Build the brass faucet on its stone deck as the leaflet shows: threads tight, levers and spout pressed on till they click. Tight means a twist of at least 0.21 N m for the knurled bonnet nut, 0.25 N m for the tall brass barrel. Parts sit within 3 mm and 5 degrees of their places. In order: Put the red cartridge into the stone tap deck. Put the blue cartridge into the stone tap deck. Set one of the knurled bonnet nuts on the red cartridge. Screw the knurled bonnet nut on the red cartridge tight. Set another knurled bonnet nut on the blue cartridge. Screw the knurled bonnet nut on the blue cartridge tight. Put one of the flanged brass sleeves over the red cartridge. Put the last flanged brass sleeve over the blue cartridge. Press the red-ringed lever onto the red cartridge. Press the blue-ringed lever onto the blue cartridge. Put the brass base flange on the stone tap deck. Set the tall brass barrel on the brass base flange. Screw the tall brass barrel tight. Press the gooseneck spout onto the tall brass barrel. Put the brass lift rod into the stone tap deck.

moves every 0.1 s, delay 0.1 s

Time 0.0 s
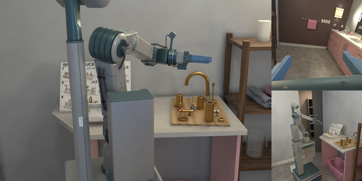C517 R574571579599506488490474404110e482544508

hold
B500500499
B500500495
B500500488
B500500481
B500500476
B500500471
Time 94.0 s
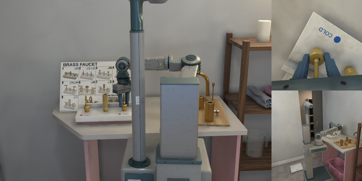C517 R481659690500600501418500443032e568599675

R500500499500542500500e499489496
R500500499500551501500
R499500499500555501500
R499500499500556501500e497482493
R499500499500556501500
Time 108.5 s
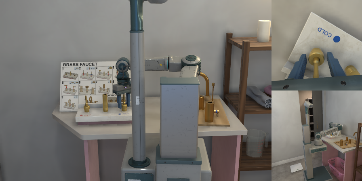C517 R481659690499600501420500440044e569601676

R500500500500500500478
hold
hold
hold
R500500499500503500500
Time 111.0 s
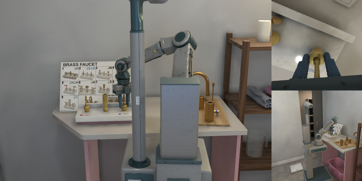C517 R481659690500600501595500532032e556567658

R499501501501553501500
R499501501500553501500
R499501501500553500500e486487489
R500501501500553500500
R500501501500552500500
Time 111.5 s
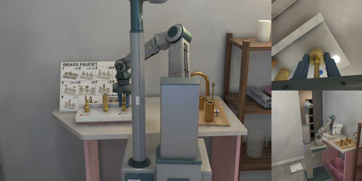C517 R481659690500600501580501439032e548558651

R500501501500552500500
R500501501500553500500
R500501501500551500500
R501501500500539500500
R501501500500526500500
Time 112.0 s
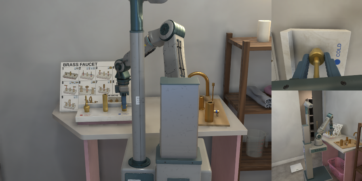C517 R481659690500600501504501400032e541553645

R501501500500514500500
R500501500
hold
hold
R500501500500504500500
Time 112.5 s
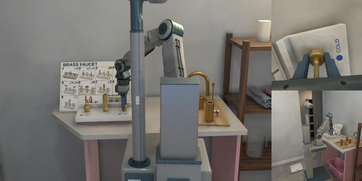C517 R481659690500600501491501400032e540553644

R500501500500507500500
R500501500500508500500
R500501500500508500500
R500501500500506500500
hold
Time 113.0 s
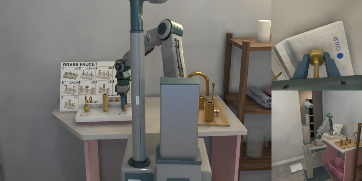C517 R481659690500600501480501402032e539552643

hold
R500501500500501500514
hold
R500500500
hold
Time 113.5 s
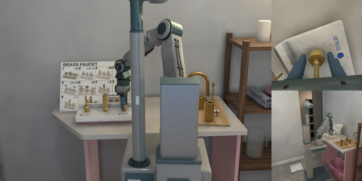C517 R481660690500600501479501402046e539552643

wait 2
R500484500
R500467500500499500500
R502459500500494498500e506490485
R505462501499489495513e505493489
R512468504499486494500
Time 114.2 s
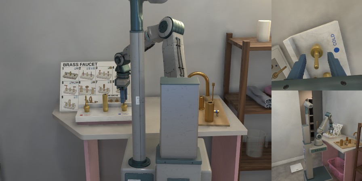C517 R482646690501600501485501401046e541548638

R519473505499484493500
R526480507499483493500
R529486509500483492500
R532490511501483492500
R533492510501482493500
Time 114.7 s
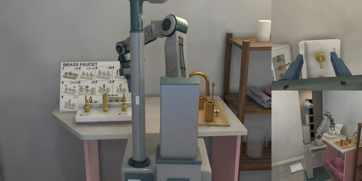C517 R494635694514599503515501401059e544546633

R533495511501482493500
R533496511502483493500
R533498511503483493500
R533499511504483493500
R533501512504483493500
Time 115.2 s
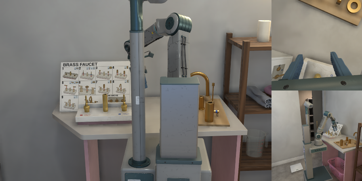C517 R511632701524596513546501411059e548543628

R532502512504483494500
R532502513504483494500
R532503512505483494500
R531504513505483494500e509497488
R531504513505483495500
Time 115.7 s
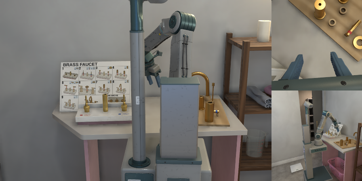C517 R528634708528591530572501430059e552541621

R531506513506483496500
R529507513506483496500
R528507512507483496500
R529508513507483496500
R528510513507483497500
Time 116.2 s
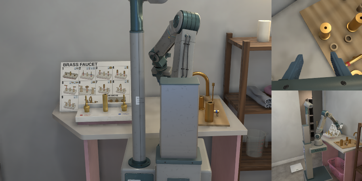C517 R544637715523585548590500456059e556540617

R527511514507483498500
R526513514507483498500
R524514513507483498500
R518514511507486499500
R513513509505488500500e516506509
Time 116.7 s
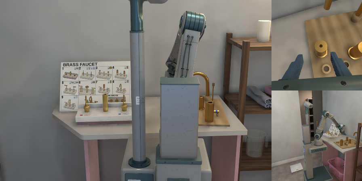C517 R558644723509577563599500486059e562542619

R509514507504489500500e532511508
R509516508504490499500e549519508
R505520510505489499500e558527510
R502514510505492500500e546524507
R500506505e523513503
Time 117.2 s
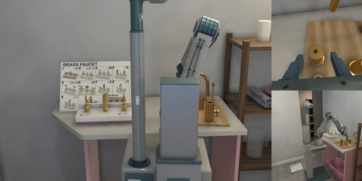C517 R562653727497572569600500505059e584552625

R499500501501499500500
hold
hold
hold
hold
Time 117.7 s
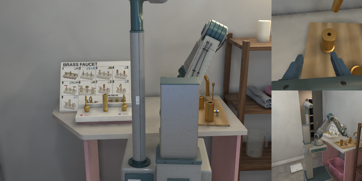C517 R562654728495571570600500507059e585553625

hold
R505495505
R511491512501501500500
R515492518502502500500
R516497521
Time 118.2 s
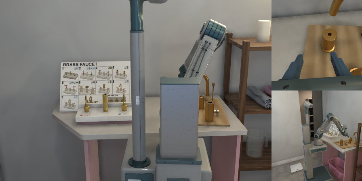C517 R564651731496570571600500506059e584552626

R511503519501501500500
R505507514
R503506507
hold
R500500500
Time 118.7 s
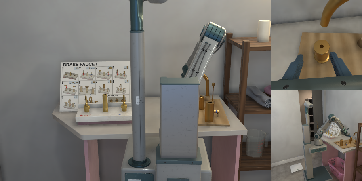C517 R569653739497570572600500505059e585556631

R500500500
R501501502
R504506510501501500500
R508512518
R507518521
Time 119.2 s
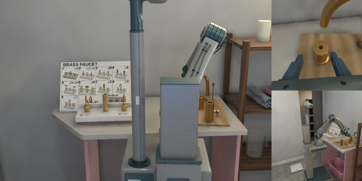C517 R570655741497569572600500504059e588559634

R504519518
R501517513
R501513508
R500507504
hold
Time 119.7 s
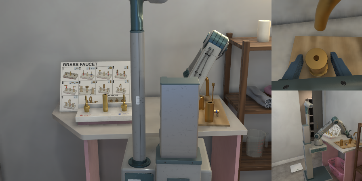C517 R571664749498569572600500504059e591567641

hold
R500500500500501500460
R500500500500501500460
R499500500500500500460
hold
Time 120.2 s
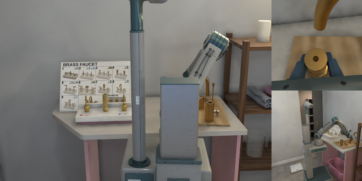C517 R571664749498569573600500503039e591567641

R500500500
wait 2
R494485498502499500500
R485470495505497500500
R472463490506496500500
R462464486507495500500
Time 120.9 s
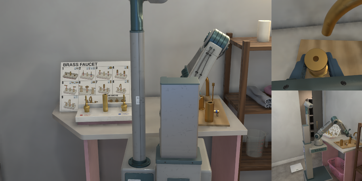C517 R565654747495565576600500506039e591563636

R456467484507494501500
R453470483507494501500
R452473483506494501500
R450475482505494501500
R450476481504495501500
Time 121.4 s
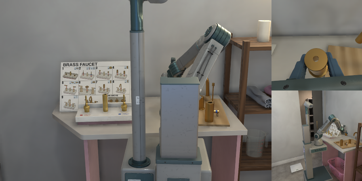C517 R540638737486556582599500517039e588556628

R449477481504495500500
R449479482504494500500
R449480481503494501500
R449481480501494501500
R448482480501495500500
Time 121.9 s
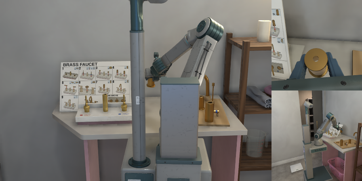C517 R513627726477551583596500527039e577549624

R448483480501495500500
R448484480500494500500
R448485480499494500500
R447486479499494500500
R447487479499494500500
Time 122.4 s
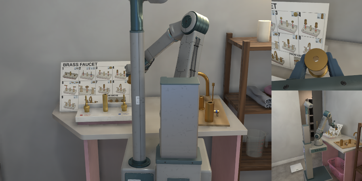C517 R485619715469551580593500536039e560542620

R448488479498494499500e471494496
R447490479497495499500e475497501
R447492479496495499500e479501508
R447495479496494498500e483505516
R447497478496494498500e484509524
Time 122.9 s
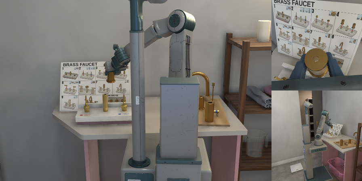C517 R457614703463557573589500545039e547541622

R447501478495494498500e482512531
R448507478494494497500e478515534
R453517481494494497500e475518535
R461525483495495497500e475520532
R477529489496496498500
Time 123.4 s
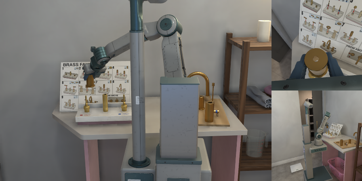C517 R431621691459566563584500554039e535549639

R491528495497498499500
R499516498
R500505499499499500500
hold
hold
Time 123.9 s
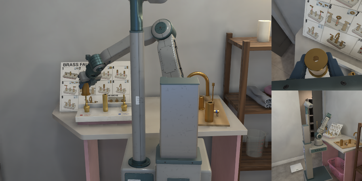C517 R429629690459568560583501556039e532553643

R500510502500500499500
R500520502
R500526502
R501525501
R501522500
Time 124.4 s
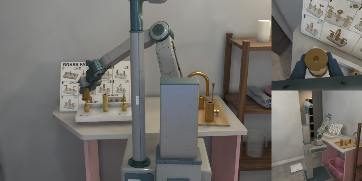C517 R429639691459569560583500556039e529557648

R500517500
R500509499
hold
hold
hold
hold
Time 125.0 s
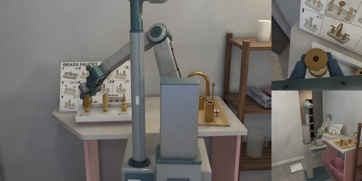C517 R429644691459569560583500556039e528559650

R500501500
R499502500
R499504500
R500505499
R501506499
R500505500
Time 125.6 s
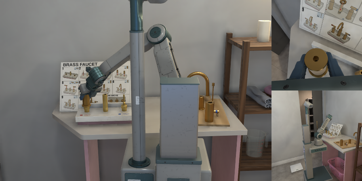C517 R428646691459569560583500556039e527560651

R500505500
R500505499
R500505499
R500506499
R500499500
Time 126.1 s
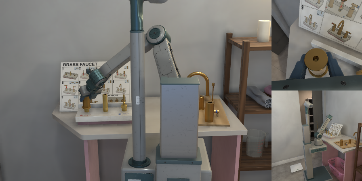C517 R428649691459569560583500556039e526561652

hold
hold
hold
hold
hold
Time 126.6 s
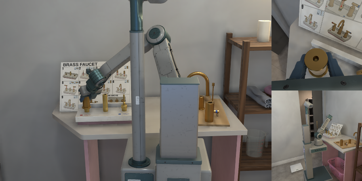C517 R428648691459569560583500556039e526561652

hold
R500500501
R500501501
R499501500
R499500499
R500500499
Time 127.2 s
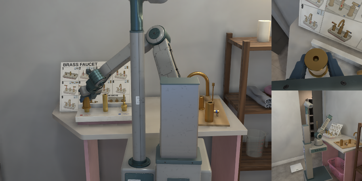C517 R428648691460569560583500556039e526561652

R501500499500500500500
R502500499
hold
R501500500
R501500501
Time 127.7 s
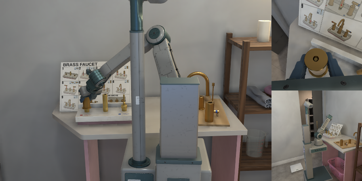C517 R428649691460569560583500556039e526561652

R501500502
R500500501
R499500501
R499500500
hold
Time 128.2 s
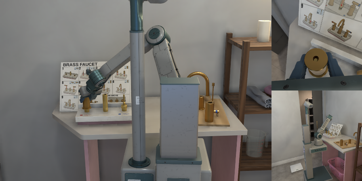C517 R428649691460569560583500556039e526561652

R500500499
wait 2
R501499500
hold
R500500500
R500502499
R500503499
R500503500
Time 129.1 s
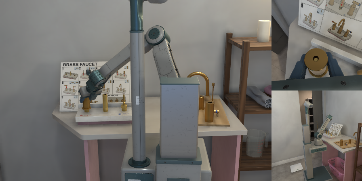C517 R428650691460569560583500556039e526561653

hold
R501500500
hold
hold
R500504500
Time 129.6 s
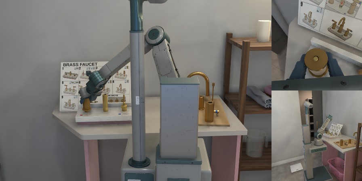C517 R428651691460569560583500556039e526562653

R500509499
R500510499
R500506499
R500503500
hold
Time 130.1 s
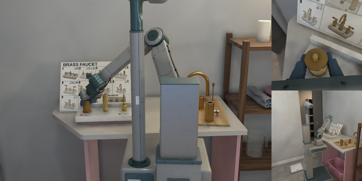C517 R428654691460569560583500556039e524564655

hold
R500500500500500500513
R500499500
hold
hold
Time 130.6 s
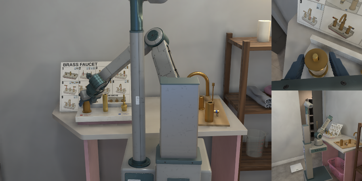C517 R428654691459569560583500556052e525564654

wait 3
R505485494
R510469488499501499500
R517457485498503498500e519470468
R525458488496504497507
R538469495494506497500
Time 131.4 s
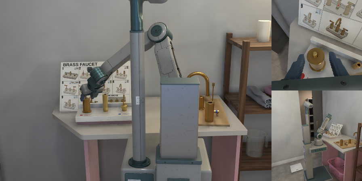C517 R433641686462571560584499554053e532552642

R550479500493507496500
R557488504493508496500e534482470
R559493506493508497500
R559495507494508497500
R558497508495507497500e531493476
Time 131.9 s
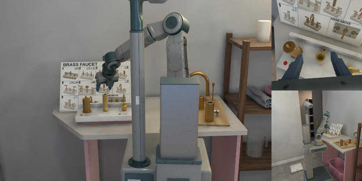C517 R461632688474579555590500543059e549543626

R558499508495507498500e533497481
R559500509495508499500e535500484
R559500508496508499500e535502486
R558501508497508499500e536505488
R557501509498508499500
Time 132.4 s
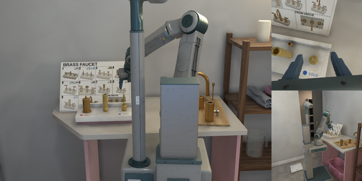C517 R491631693483584552595500530059e568543617

R557502509498508499500
R557503509499507499500
R557504509499507499500
R556504510500508500500
R556504511501508500500
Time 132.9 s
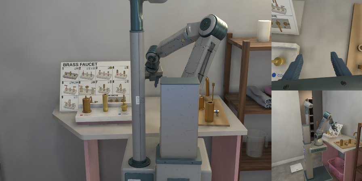C517 R522632698491585551599500517059e586548610

R556505511502508500500
R556506511502507500500
R556506511503507500500
R556507511504508500500
R556508512505508500500
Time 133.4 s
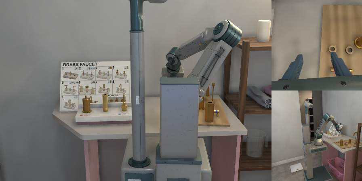C517 R552636705498583555600500503059e597553603

R555510512505508499500
R555512513505508499500e511508495
R553513514506507499500e512510499
R549518514507507499500e513511505
R541523514507507499500e515514510
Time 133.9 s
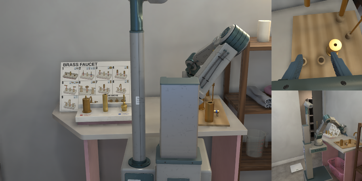C517 R581642712507577563599500490059e603558601

R524525515e518519516
R510524514502502499500
R501515508
R499505503
hold
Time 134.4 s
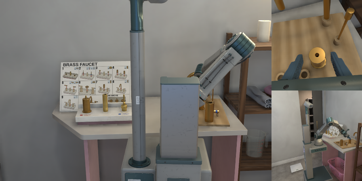C517 R590653718511574567599500484059e610565608

hold
R501509503
R502518506
R502522509
R502520509
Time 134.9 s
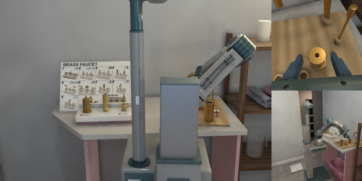C517 R591658720511574567599499484059e613570612

R501515507
R501510505
R500505502
hold
hold
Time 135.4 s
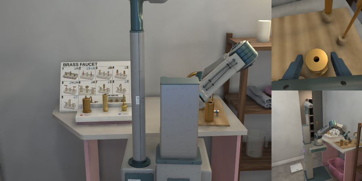C517 R591664723511574567599500484059e616575615

R500500500500500500460
R500500500500500500460
R500500500500500500460
R500500500500500500490
R500500500500500500490
R500500500500500500490
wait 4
R494486499500498500500e494490494
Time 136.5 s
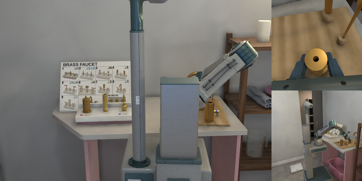C517 R591664723511574567599500484039e616575615

R485472497500496500500
R472465493500494500500
R461465490500492500500
R455468489500491500500e474472488
R453470488500491500500e476476489
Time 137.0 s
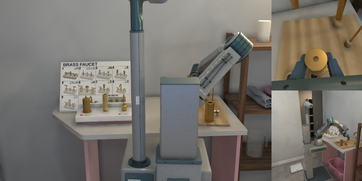C517 R578649720504574567600500494039e604560609

R451473488500491500500e477479490
R450474488500491500500e479481491
R450475488500490500500
R450476488500490500500
R449478487501491501500
